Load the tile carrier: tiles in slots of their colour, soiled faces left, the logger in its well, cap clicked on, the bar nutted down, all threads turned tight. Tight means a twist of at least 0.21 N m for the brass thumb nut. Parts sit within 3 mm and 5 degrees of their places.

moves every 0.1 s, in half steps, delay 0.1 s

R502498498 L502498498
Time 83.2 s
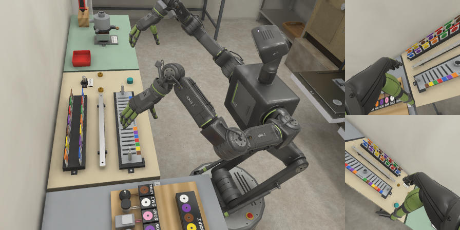C542 R484659538500600501405500469096t515488623i521606624m504606625r487607622l472604602e540658595 L487679433501600500595499531096t515512623i521394624m504394625r487393622l472396602e564666399

R502494498 L502494498
R502484498e500486500 L502484498e500486502
R504470499e500472500 L504472499e500474500
R505458497e498464500 L504460499e500464500
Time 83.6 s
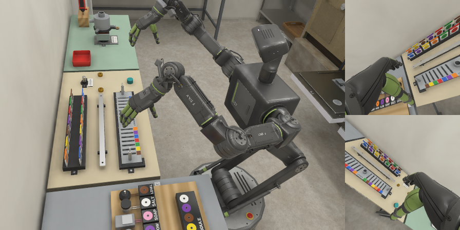C542 R484657538500600501405500469096t515488623i521606624m504606625r487607622l472604602e540657595 L487677433501600500595499531096t515512623i521394624m504394625r487393622l472396602e563665400

R505450497e498456498 L502452498e500456502
R502446498e499452496 L502444498e499450504
R502450500e498456498 L502450498e500456502
R502454498e498456498 L504454499e500458502
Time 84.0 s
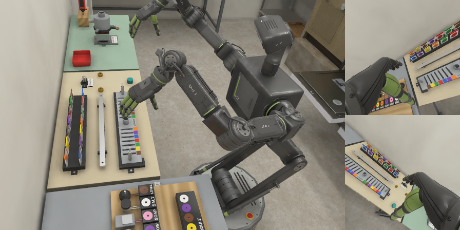C542 R484646538500600500405500469096t515488623i521606624m504606625r487607622l472604602e539648595 L487666433501600500595499531096t515512623i521394624m504394625r487393622l472396602e563655400

R502456498e500458500 L504458499e500460502
R504456499e500460500 L502458498e500460502
R504460499e500462500 L502462498e500462500
R504462499e500464500 L504462499e500464500
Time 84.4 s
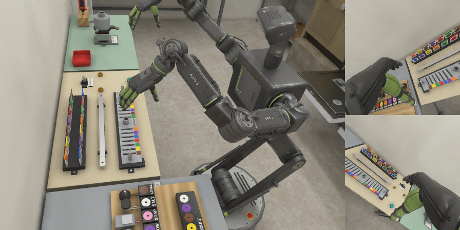C542 R484637538500600501405500469096t515488623i521606624m504606625r487607622l472604602e539638595 L487657433501600500595499531096t515512623i521394624m504394625r487393622l472396602e563646400

R504460499e498464500 L504460499e498464502
R504458499e498462500 L502458498e498462502
R502458498e500460500 L502458498e500460500
R502460498e500460500 L502460498e500462500
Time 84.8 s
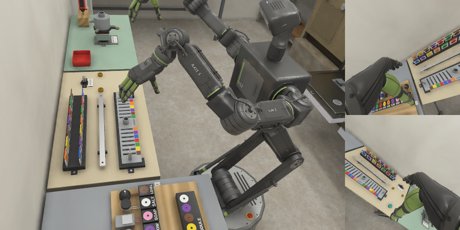C542 R484628538500600500405500469096t515488623i521606624m504606625r487607622l472604602e539630595 L487648434501600500595499531096t515512623i521394624m504394625r487393622l472396602e563637400

R505462497e500462500 L504462499e500464500
R505470497e499468504 L504472499e498470498
R504482499e499482504 L505484497e501482496
hold
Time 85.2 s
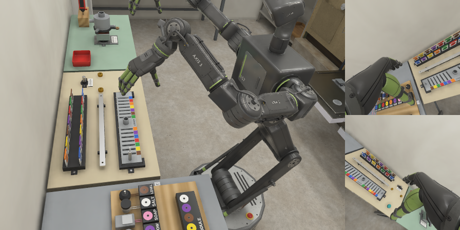C542 R484621538500600501405500469096t515488623i521606624m504606625r487607622l472604602e540622595 L487641434501600500595499531096t515512623i521394624m504394625r487393622l472396602e563629400

R502500498
hold
hold
hold
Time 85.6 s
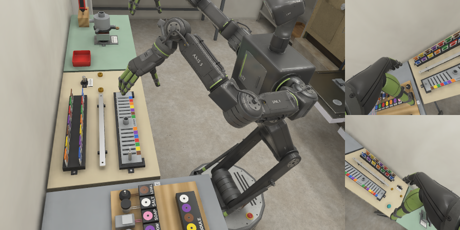C542 R484622538500600501405500469096t515488623i521606624m504606625r487607622l472604602e540621596 L487641433501600500595499531096t515512623i521394624m504394625r487393622l472396602e564629399

B502498505
L502498498 B509492517
B518485533
B526479547
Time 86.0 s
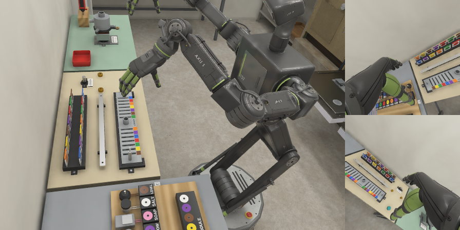C542 R481621534500600501406500466096t515488623i521606624m504606625r487607622l472604602e536621595 L488641430500600500594500534096t515512623i521394624m504394625r487393622l472396602e564629399

B532475558
B536472565
B538471568
B537472566
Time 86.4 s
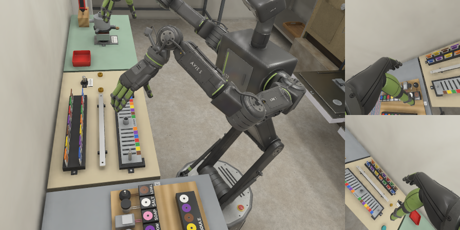C542 R457622514500600500414500449096t515488623i521606624m504606625r487607622l472604602e504621584 L482642413501600500586499551096t515512623i521394624m504394625r487393622l472396602e565629396

B533475560
B527479550
B520485537
B511491521
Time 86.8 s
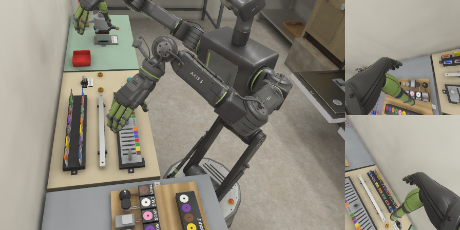C542 R440622490500600501424501435096t515488623i521606624m504606625r487607622l472604602e472621567 L482642395501600501576499565096t515512623i521394624m504394625r487393622l472396602e567629393

hold
hold
hold
hold
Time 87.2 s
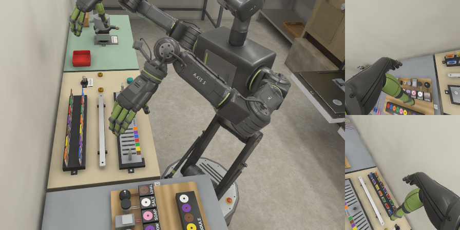C542 R440621488500600500425500433096t515488623i521606624m504606625r487607622l472604602e466621563 L484641393500600501575499567096t515512623i521394624m504394625r487393622l472396602e568629392

hold
hold
hold
hold
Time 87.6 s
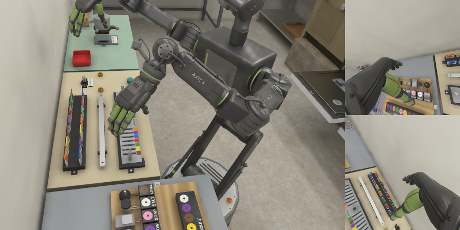C542 R438622487500600501425501433096t515488623i521606624m504606625r487607622l472604602e466621563 L483642393501600501575499567096t515512623i521394624m504394625r487393622l472396602e567629393

hold
L506498501
R502498498 Li501500500r500505501
Lm501500500r500528499l501515506
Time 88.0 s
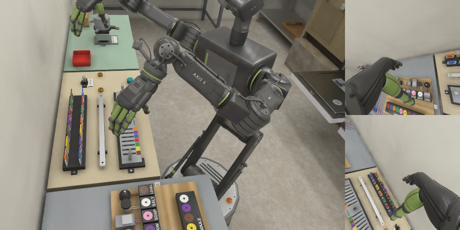C542 R439621488500600500425500433096t515488623i521606624m504606625r487607622l472604602e466621563 L484641393501600501574499567096t515512623i521394624m504394625r487393622l472396602e567629392

Li502500500m502500500r501560478l505546502
R504498501 Lr502557452l507562477
Lr504532448l506545454
Lr502507468l503516461
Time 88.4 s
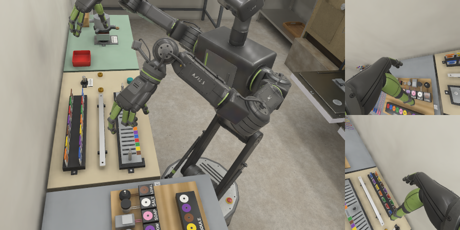C542 R438622487500600501425500433096t515488623i521606624m504606625r487607622l472604602e466621563 L483642393501600501575499567096t515512623i523395624m506394625r490458586l477455592e567629393

Lr500500489l500501479
Ll501499494
Ll501500497
Ri501500500r500495501
Rm501500500r500472499l501485506 Ll500500499
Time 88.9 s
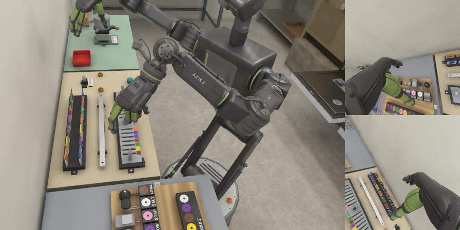C542 R439622488500600501425500433096t515488623i521606624m504606625r487607622l472604602e466621563 L483641393501600501574499567096t515512623i523394624m506394625r490460566l479461561e567629393

Ri502500500m502500500r501440477l505454502
Rr502443452l507438477
Rr505469448l506455454
Rr502494470l504484459
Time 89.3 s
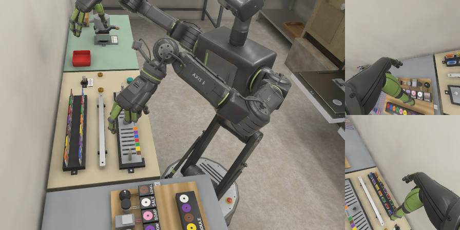C542 R439622488500600501425500433096t515488623i523605624m506606625r489546598l474555602e466621563 L483641393501600501574499567096t515512623i523394624m506394625r490460566l479461560e567629393

Rr500499493l500499480
Rr500500498l501500497
R499504494500502500500t500509501i500488501m500491500r500500498l501500497 L502494492496502501500t500495501i500508501m500505500
R485520481500508498500t500512501i500485501m500488500 L499488475487506506500
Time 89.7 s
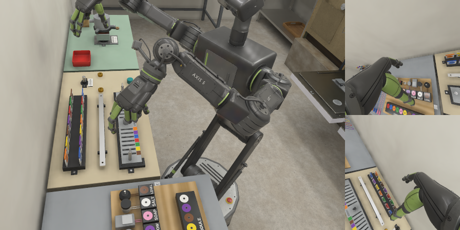C542 R439622488500600501425500433096t515488623i523606624m506606625r490540569l478538562e466621563 L483641393501600501574499567096t515512623i523394624m506394625r490460566l479461560e567629393

R468542465499516496500t500514501i501487500m500488500l500501498 L497478455473512511500t500495501i501507500m500505500
R453566450499524496500t500512500i501489500m500488500 L497468434460518515500t500493500i501505500m500505500
R443592440501532496500t500513500i500488500m500488500 L498456418446520514500t500494500i500505500m500505500
R436618430500536498500t500512500i500488500m500488500 L504442409432522513500t500495500i500506500m500505500
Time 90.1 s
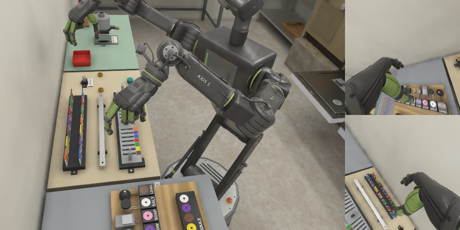C542 R431631480503600500418502442071t515503624i524588625m506591625r490540567l479539560e464623558 L482637383493598482580516558088t515505624i524405625m506400625r490460566l479461560e571629390

R432638430500536500500t500511500i500488500m501488500 L510432410424524512500t500494500i500505500m500505500
R439652437500534502500t500510500i500488500m501488500 L516426420419524506500t500494500i500506500m500505500
R451650448501530504500t500509500i500488500m500488500e484546446 L521424433418520500500t500494500i500506500m500505500e553494482
R465636459501522506500t500509500i500494500m500488500e489542453 L527422446417516496500t500495500i500505500m501505500e554492484
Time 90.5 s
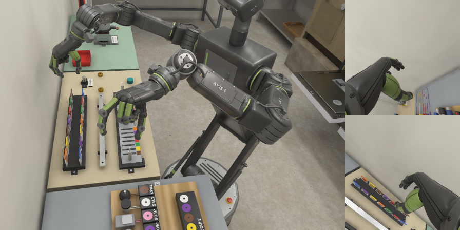C542 R417661465504600500406504466041t515518624i524572626m507575625r490540567l479539560e459632546 L482622362480573435585546525073t515497624i524412625m506407625r490460566l479461560e582628385

R479612471499516506500t500510500i500495500m500495500 L530424459418512494500t500495500i500505500m501505500e550498485
R487584481499512506500t500504500m500495500 L534426472416510492500t500495500i500505500m500505500e547502487
R494554489t500504500 L534432482417506488500t500495500i500505500m500505500e549502489
R501524494500502502500t500504499i500497499m500496499r500500499 L534436494419504486500t500495500i500505500m500505500
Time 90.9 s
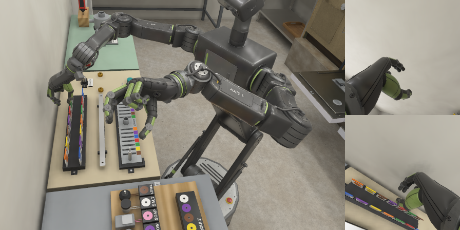C542 R410687458501600500402501479021t515528625i524564626m507565626r490540567l479539560e458640538 L488604351474522406589544486060t515491624i524419625m507413625r490460566l479461560e594627382

Rt500502500i500499500m500499500 L533442507418502484500t500496500i500505500m500505500
Rt500501500i500501500 L533450517418498484500t500496500i500505500m500505500
Ri500501500m500501500 L534456525418496482500t500496500i500505500m500505500
L532464533418496482500t500496500i500505500m500505500
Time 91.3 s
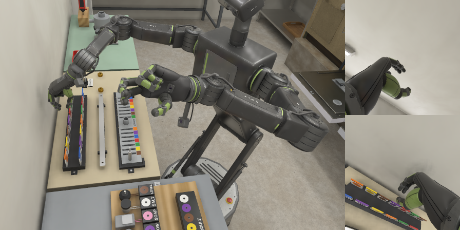C542 R410690457500600500402500480017t515530624i524562625m506563625r490540566l479539560e458641537 L495589351472466410592515465049t515486624i524425625m506420625r490460566l479461560e604628380

L531474541418496482500t500496500i500505500m500505500e541506498
L528486546420494480500t500496500i500505500m500505500e539506500
L526494552420492480500t500496500i500505500m500505500
L524504556418492480500t500496500i500505500m500505500
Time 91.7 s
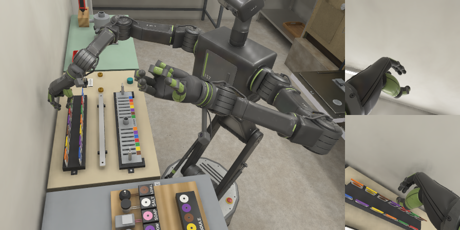C542 R410690457500600500402500480017t515530624i524563625m506563625r490540566l479539560e458641537 L501582361465424445593479470038t515481624i524431625m506426625r490460566l479461560e614629380

L524516556418492480500t500496500i500505500m500505500
L521528557418492480500t500496500i500505500m500505500
L521538557420494480500t500496500i500505500m500505500
L520548553423494479500t500496500i500505500m500505500
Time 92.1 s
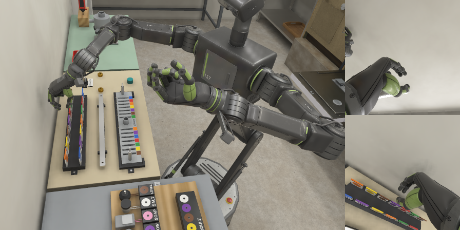C542 R410690457500600500402500480017t515530624i524563625m506563625r490540566l479539560e458641537 L505586375453412495588453498027t515476624i524438625m506432625r490460566l479461560e622634380

L521556547425494479500t500495500i500505500m500505500
L522566545423494479500t500495500i500505500m500505500
L524578542421496478500t500495500i500505500m500505500
L529584538419498476500t500495500i500506500m500505500
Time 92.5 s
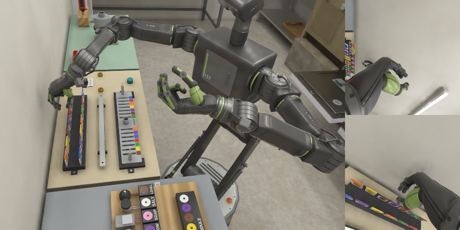C542 R410690457500600500402500480017t515530624i524563625m506563625r490540566l479539560e458642537 L508600387438433540578446532015t515471624i524444626m506439625r490460566l479461560e627649379

R502498502 L531592531420500474500t500495500m500505500
L535600521420502472500t499495500m500505500
L538606514420504470500t499495500m500505500
L546608503423506468500t500495500m500505500
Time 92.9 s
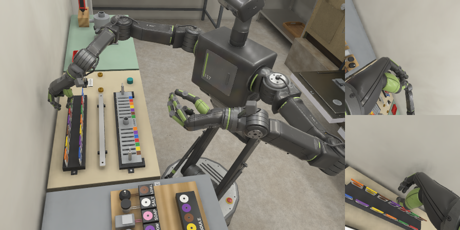C542 R410690457500600500402500480017t515530624i524563625m506563625r490540566l479539560e458642537 L515623395428481567568460561003t515465624i524449626m506445626r490460566l479461560e636653382

L552610494423508466500t500495500
L560610485423508465500t500496500m500501500
L568608477424510461500t501489496i498505498m499505497r500500499l500500499
L578604468427510457500t502478491i497510496m499510494r500500497l501500497
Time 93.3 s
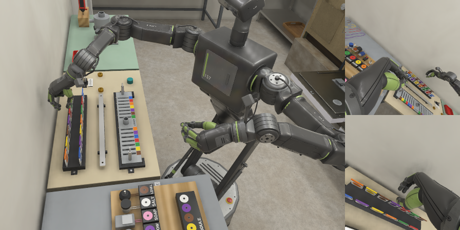C542 R410690457500600500402500480017t515530624i524563625m506563625r490540566l479539560e458642537 L526650393435540565565484575000t515460625i524449626m506449626r490460566l479461560e646652386

L587598460429512455500t503475488i496512494m499512493
L597590454432512450500t502483493i498509496m499508496r500500497l501499497
L601580453437512449500t501493497i500504498m500503498r500500497l501500497
L596562458446510453500t501501500i501501500m501500500r500500497l501500498
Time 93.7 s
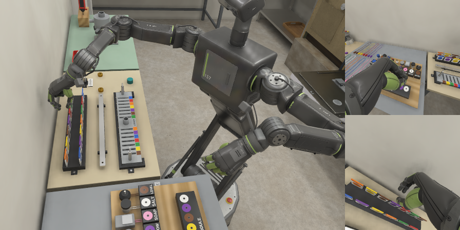C542 R410690457500600500402500480017t515530624i524563625m506563625r490540566l479539560e458642537 L547674384463586535569500573000t514456623i522450625m505451624r490460563l479461557e656649393

L585546464458508457500t500500499r500500497l500500498
L565528472468506467500t500499499r500499498
L546516483478506477500l500499499
L524506492490502488500r499498500l500499500
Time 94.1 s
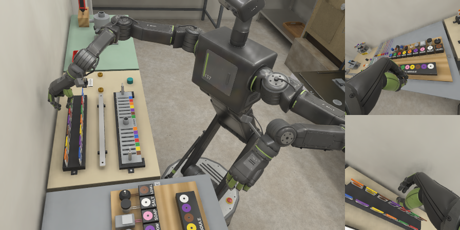C542 R410690457500600500402500480017t515530624i524563625m506563625r490540566l479539560e458642537 L566686374494600504574501567000t515458623i524450626m506450625r490460560l479460554e663646398

hold
Lr500499501l500500501
hold
Li500502499
